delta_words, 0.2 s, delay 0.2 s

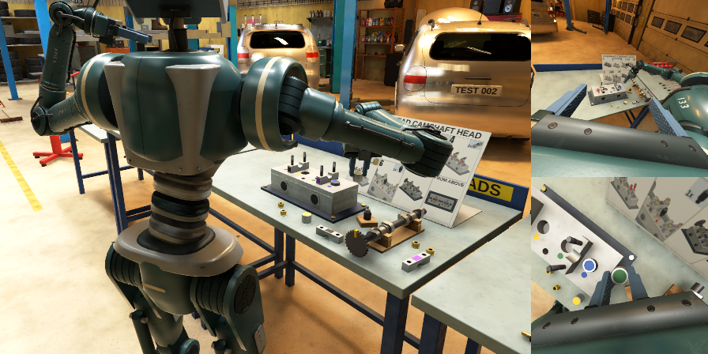R 283 415 1158, 1 94 34, 100 0 -2, 29. L -330 22 1158, 94 31 16, 17 0 -99, 110. Base. Camera 554, 0 35 94, 100 1 0

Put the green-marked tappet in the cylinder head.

R left 50 up 33 away 24 ccw 17 close 10 L right 0
